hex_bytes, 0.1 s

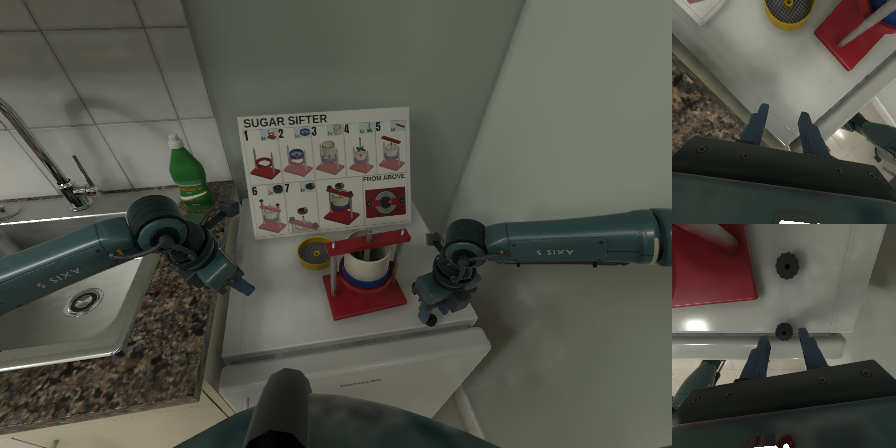R 202 537 308, -1 100 0, 93 1 37, 40. L -184 454 327, 25 94 24, 70 0 -72, 42. Base. Head -8 43. Camera 1428, 0 68 73, 100 0 0

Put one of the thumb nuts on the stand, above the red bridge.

80380084D800800800A238008008008008008009D4800800800800800
